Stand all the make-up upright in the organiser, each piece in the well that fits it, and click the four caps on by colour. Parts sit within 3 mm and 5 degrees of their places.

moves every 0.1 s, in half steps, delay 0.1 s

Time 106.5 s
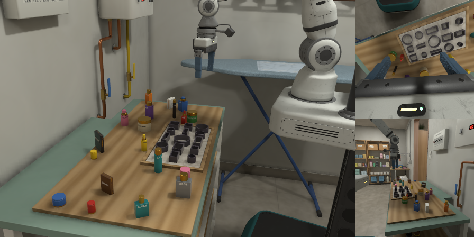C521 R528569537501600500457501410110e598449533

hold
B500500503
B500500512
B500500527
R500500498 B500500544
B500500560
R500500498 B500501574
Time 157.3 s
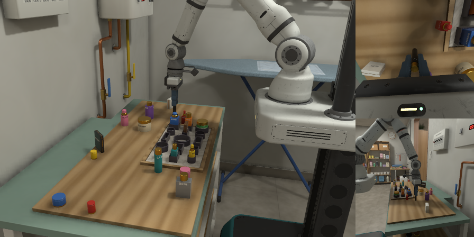C521 R502615587501600500479500402014e542475563

R487432413
R485456395
R484476387
R483490383
R483500383
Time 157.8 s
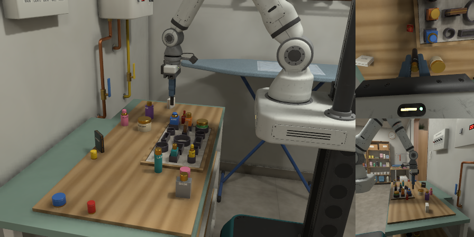C521 R499600565501600500479500402014e548464547

R485506383
R485510383
R483510383
R483510383
R483510383
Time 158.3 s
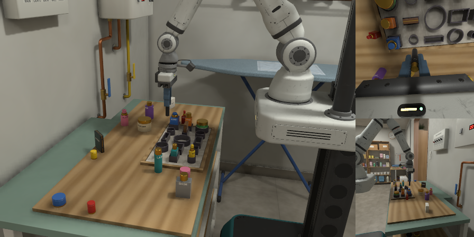C521 R495601536501600501479501402014e545464531

R483512383
R481516383
R483520383
R484524387
R486530399
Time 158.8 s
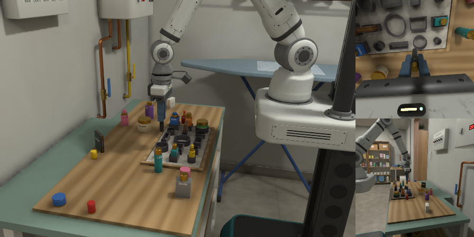C521 R491604506501600501479501402014e541467515

R489534429
R494532462
R497520488
hold
R500500500
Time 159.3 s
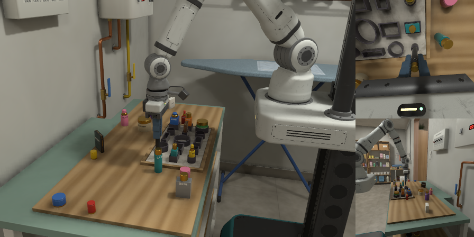C521 R489612491501600500479501402014e536474505

hold
hold
R500508500
R500520500
R500530500
R500534500
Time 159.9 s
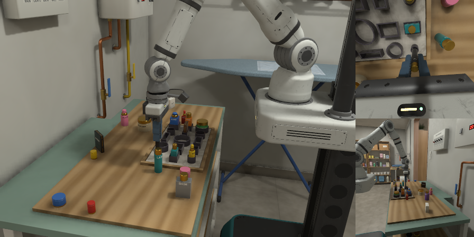C521 R488614491501600500479500402014e535475505

R500528500
R500520500500500500510
R500510500500500500509
hold
R500500500
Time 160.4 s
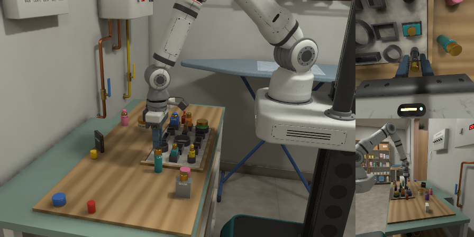C521 R489620491501600500479501402024e531479504

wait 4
R500484500500500500516
R500466498
R500438492
R502422483
R505428464
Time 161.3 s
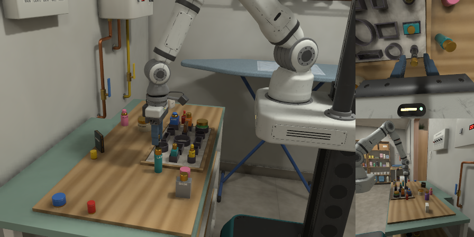C521 R488614490501600500479500402039e535475505

R507454445
R507490427
R505518421
R505532440
R501530467
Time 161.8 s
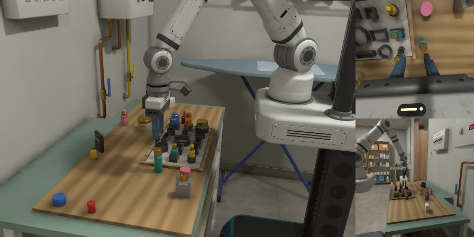C521 R490605476501600501479501402039e541472498

R500518490
hold
hold
hold
hold
R500514500
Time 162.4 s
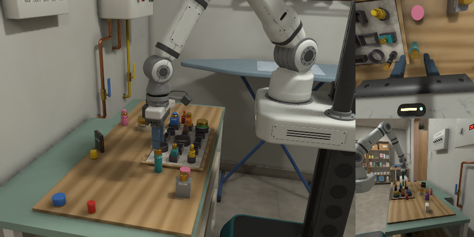C521 R490609472501600500479501402039e539475495

R500530500
R500548500
R500552500
R502546500
R500532500500500500482
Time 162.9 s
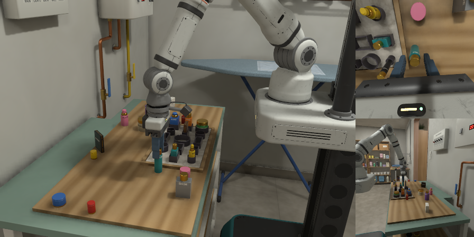C521 R490619472501600501479501402039e535480493

R500516500
R500506500
hold
hold
hold
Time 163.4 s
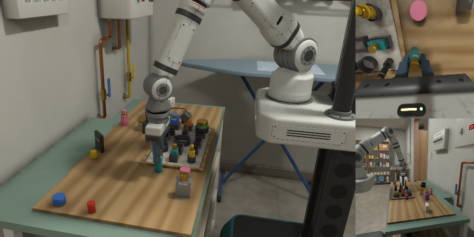C521 R490622472501600501479501402024e532483492

R500486500
R500468500
R500438502
R501414504
R502400518
R506404538
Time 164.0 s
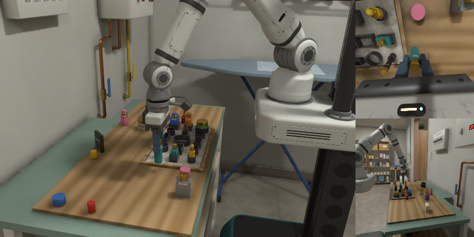C521 R490611472501600501479501402024e538476495

R510426565
R513450587
R514478601
R513496608
R515512607
